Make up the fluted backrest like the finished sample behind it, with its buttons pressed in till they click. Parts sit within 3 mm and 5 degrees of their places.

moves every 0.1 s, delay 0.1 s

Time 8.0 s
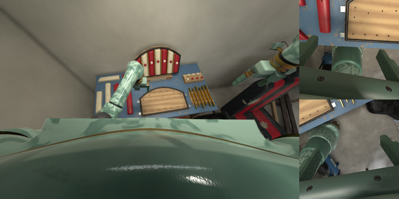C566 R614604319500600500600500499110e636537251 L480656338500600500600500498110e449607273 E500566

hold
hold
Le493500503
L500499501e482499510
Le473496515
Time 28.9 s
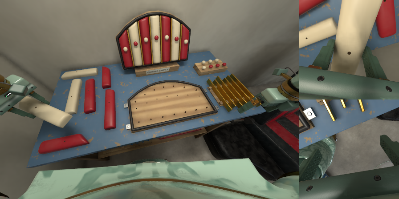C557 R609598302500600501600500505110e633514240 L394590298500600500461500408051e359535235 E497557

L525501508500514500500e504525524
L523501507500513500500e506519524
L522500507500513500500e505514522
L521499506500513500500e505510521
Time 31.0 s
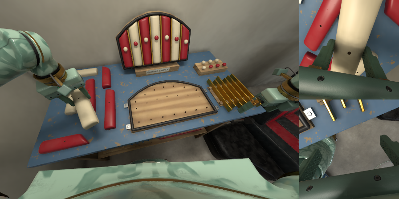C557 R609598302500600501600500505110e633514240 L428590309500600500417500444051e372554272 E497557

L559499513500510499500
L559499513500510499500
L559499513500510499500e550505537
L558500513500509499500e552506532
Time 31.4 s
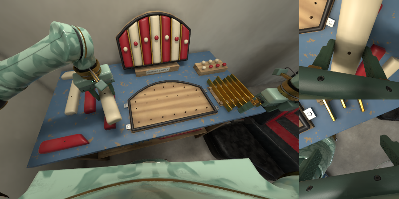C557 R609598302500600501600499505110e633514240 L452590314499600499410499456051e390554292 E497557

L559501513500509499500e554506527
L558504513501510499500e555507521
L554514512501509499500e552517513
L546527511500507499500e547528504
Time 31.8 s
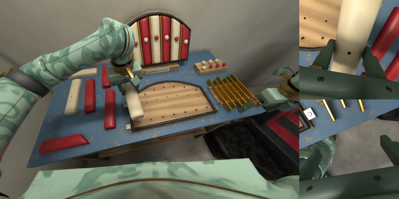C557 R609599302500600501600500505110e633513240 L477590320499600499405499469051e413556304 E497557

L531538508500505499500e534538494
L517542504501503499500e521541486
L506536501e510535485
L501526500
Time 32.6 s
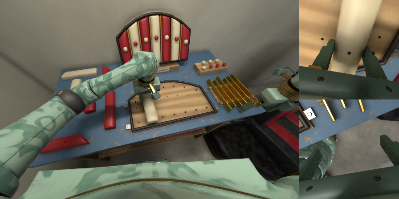C557 R609599302500600501600500505110e633513240 L495612324500600500402500479051e430576300 E497557

hold
L499500499
L499502499
L499504500499500500500
L499505500
L499505500500500501500
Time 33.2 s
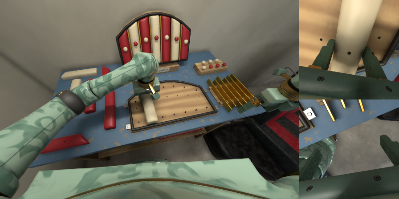C557 R609599302500600501600500505110e633513240 L495613324500600499402500479051e430577299 E497557

L499505500
L499505500
L499505500
L500505499
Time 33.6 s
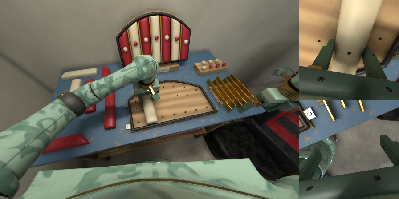C557 R609599302500600501600500505110e633513240 L494615324499600499402499479051e430578299 E497557

L500504499
L500504499
L500505499499500500500
L500505499
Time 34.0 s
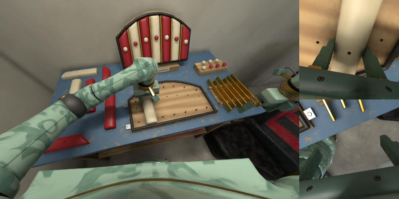C557 R609599302500600501600500505110e633513240 L494617324499600500402499479051e430580297 E497557

L500504499
L500503499500500500505
hold
L500502499500500500510
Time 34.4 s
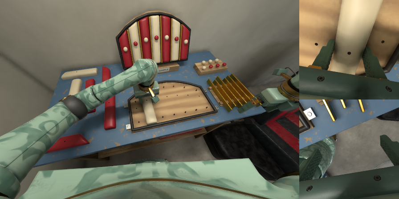C557 R609599302500600501600500505110e633513240 L494619324500600499402499479052e430581297 E497557

hold
hold
hold
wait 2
L499488499
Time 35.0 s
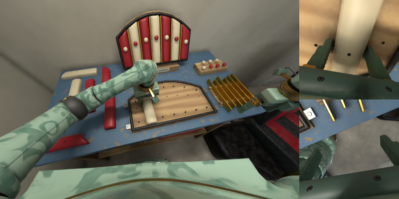C557 R609599302500600501600500505110e633513240 L494620324500600499402499479062e430581297 E497557

L498475500
L488464503e487474513
L476461505500499500506
L458471508e461472505
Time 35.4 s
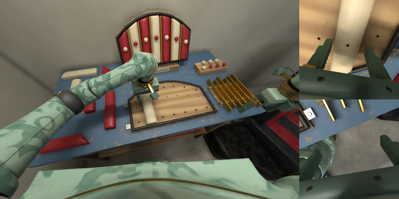C557 R609599302500600501600500505110e633514240 L492611325499600499402499479062e427575300 E497557

L444485511500498500500e451480496
L437494513e450492486
L436498514499498500500e455499481
L436499514e460501478
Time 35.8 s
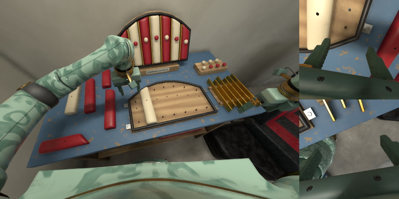C557 R609599302500600501600500505110e633514240 L471603329500600499403500477068e409567299 E497557

L436500513500498501500
L436500513
L437500513500498501500
L437501514500498500500e477502479
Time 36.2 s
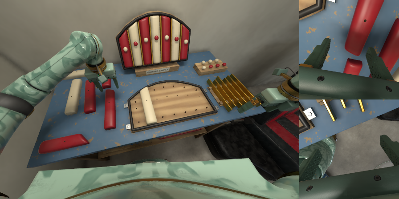C557 R609599302500600501600500505110e633514240 L444603335500600499403500474068e393567289 E497557

L437503514500498500500e482504481
L441510512500498501500e488509483
L450518510
L468523506500499501500
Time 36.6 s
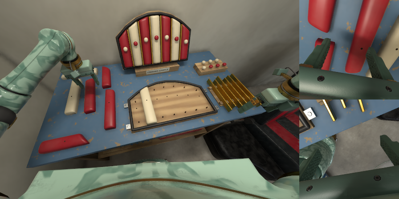C557 R609598302500600501600500505110e633513240 L418604341500600498404500471068e385568281 E497557

L485523502
L496514500
L500505500
hold
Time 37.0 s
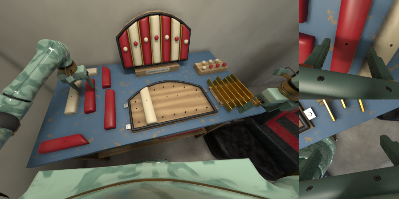C557 R609598302500600501600500505110e633513240 L409612343500600498404499471068e385573278 E497557

hold
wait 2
L501499500
hold
hold
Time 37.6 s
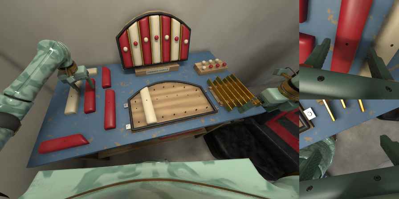C557 R609598302500600501600500505110e633513240 L409613343500600499404499471068e385573278 E497557

hold
L501508500
L502517501
L502521500501500500500
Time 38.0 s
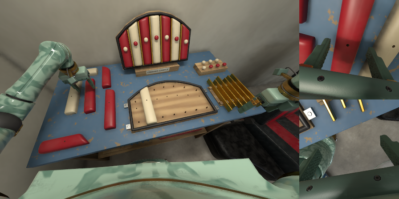C557 R609598302500600501600500505110e633513240 L410615343500600498404499471068e386574278 E497557

L500518500
L500511500
hold
hold
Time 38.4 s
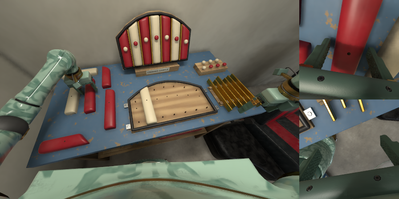C557 R609598302500600501600500505110e633513240 L410621343500600499404500471068e388578276 E497557

L500499499500500500495
hold
hold
hold
L500500500500500500460
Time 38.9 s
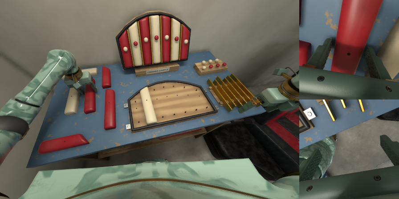C557 R609598302500600501600500505110e633513240 L410621343500600499404500471063e388578276 E497557

L500500500500500500460
L500500500500500500490
L500500500500500500490
L500500500500500500490
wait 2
L500489499
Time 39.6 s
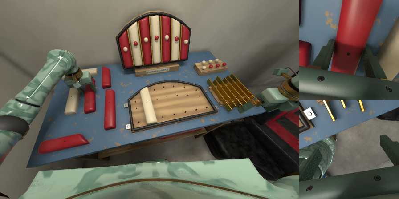C557 R609598302500600501600500505110e633513240 L410621343500600499404500471052e388578276 E497557

L500478499
L500468500
L504464499
L519464497500501500500
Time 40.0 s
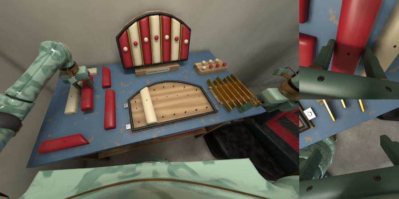C557 R609598302500600501600500505110e633513240 L410612343499600499404499471052e386574278 E497557

L537467495
L552478494500501500500
L560490493500502499500e520496521
L563497492e526501522
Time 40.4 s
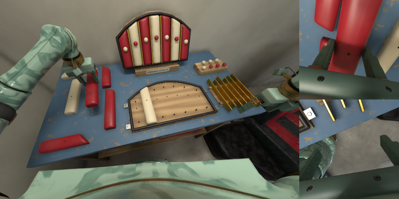C557 R609598302500600501600500505110e633513240 L427601341499600500404499472052e386566284 E497557

L563499491499502499500e529500523
L563499491e532498524
L564499492500501500500e536498524
L563499492500501500500e539498522
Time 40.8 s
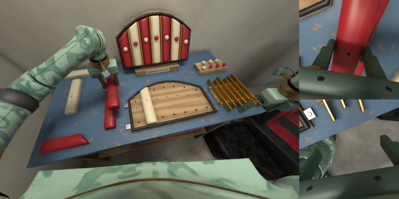C557 R609599302500600500600500505110e633514240 L454600338499600499403499474052e398566294 E497557

L563499491500502499500
L563499491
L563500491500502499500
L563501492e552501511
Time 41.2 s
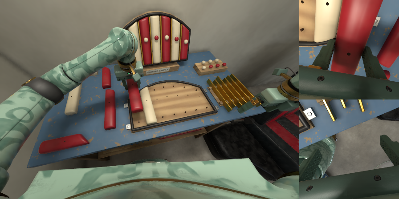C557 R609599302500600501600499505110e633514240 L477601334499600499403499476052e416564303 E497557

L561504492e554504506
L554513492501501500500e549511499
L543523494
L524527496500501499500
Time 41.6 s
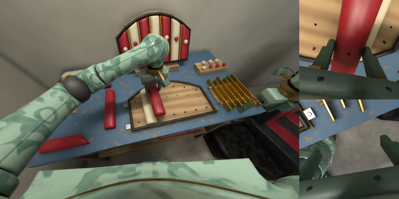C557 R609599302500600501600500505110e633513240 L504604331499600499402498478052e438565305 E497557

L508523499
L500514500
L499505500
hold
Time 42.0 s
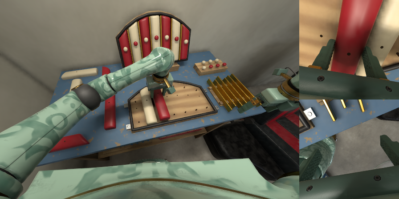C557 R609598302500600501600500505110e633513240 L509612330500600499402499478052e445572302 E497557

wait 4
L499499500
hold
hold
hold
L500501499
L500503499
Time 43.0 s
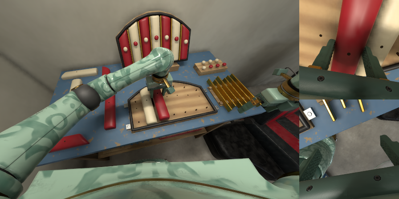C557 R609599302500600501600500505110e633513240 L508612330500600499402499478052e444572302 E497557

L500505499
L500504500
L500504500
L500503499
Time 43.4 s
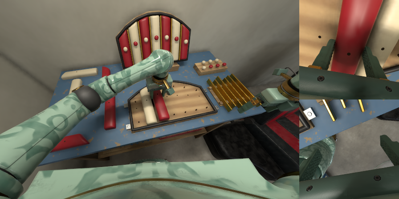C557 R609599302500600501600500505110e633513240 L508614330500600499402499478052e444573301 E497557

L500503499
L500504500
L500504500500500500505
hold
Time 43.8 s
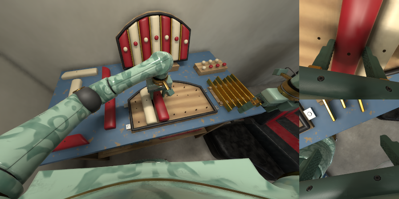C557 R609599302500600501600500505110e633513240 L509616330500600499402500478052e445574301 E497557

L499500500500500500510
hold
L498500499
L498499499500500500500
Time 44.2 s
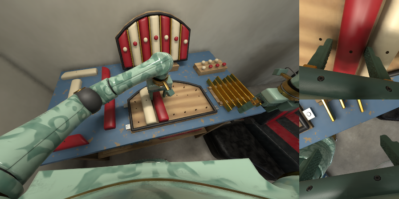C557 R609599302500600501600500505110e632513240 L509616330500600499402500479060e444575300 E497557

hold
L498500499500500501492
hold
hold
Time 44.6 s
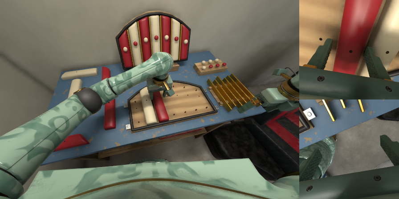C557 R609599302500600501600500505110e633513240 L509616330501600499402500479059e445575300 E497557

hold
L500491500
L500481500
L499471500
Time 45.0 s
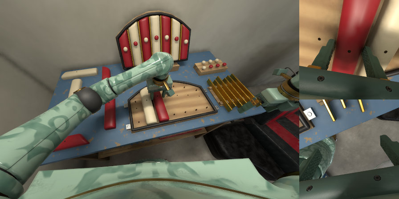C557 R609599302500600501600500505110e633513240 L509616330500600499402500479053e445574301 E497557

L500466499
L500470499
L500478499
L499488500
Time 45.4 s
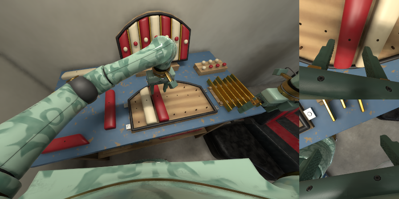C557 R609599302500600501600500505110e633513240 L509603330500600500402500479053e444565305 E497557

hold
hold
hold
B501499496
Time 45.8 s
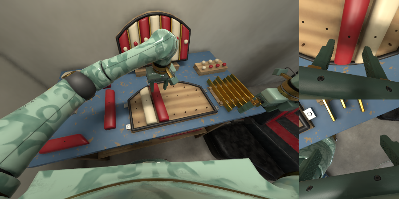C557 R609599302500600501600500505110e633513240 L509600331500600499402499479053e443562306 E497557

B505497484
B510493467
B514490451
L502500500500500500500 B517487440
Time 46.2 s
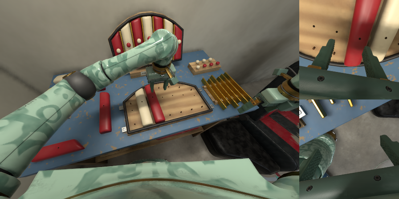C557 R609598302501600501600499504110e632513242 L509600331500600499402500479053e442562305 E497557

B519485433
B519485431
B518486435
B516488443
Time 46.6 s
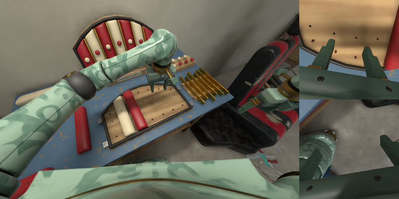C557 R609599302500600500600500505110e631513242 L509600330500600499402500479053e440562303 E497557

B513490456
B508494472
B504497488
hold
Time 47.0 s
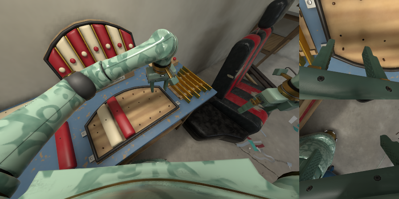C557 R609599302500600501600500505110e632513240 L509600330500600499402499479053e443562306 E497557

hold
hold
hold
E503500
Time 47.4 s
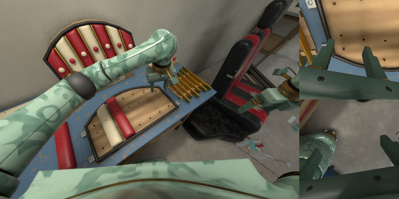C557 R609599302500600501600500505110e633513240 L509600330500600499402500479053e443562306 E497557

E521503
E548507
E572510
E576511
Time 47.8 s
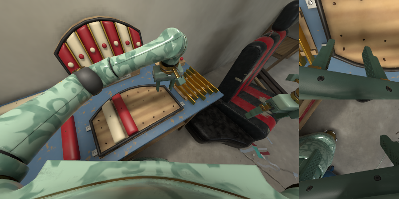C558 R614598294500600501600500497110e633513231 L515600330500600499401500486053e448562310 E501558

E557508
hold
hold
hold
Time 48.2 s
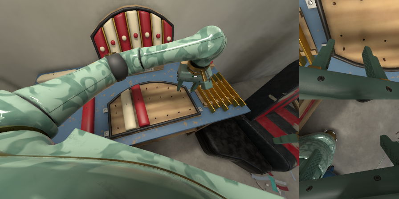C560 R624598262500600500596500471110e626513196 L539599322500600499401500512053e469562321 E516560

hold
hold
hold
L489500501500497500515
L476500503500492500500
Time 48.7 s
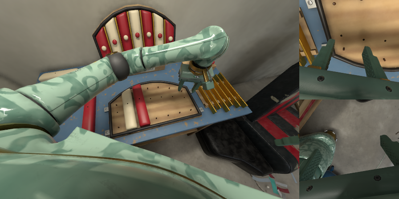C560 R625598260500600500595500470110e625513194 L540599322500600499401500513053e470562321 E517560

L459500507500487500500
L447500509500484500500
L440500510500482500500e440498512
L437500511500481500500e438498507
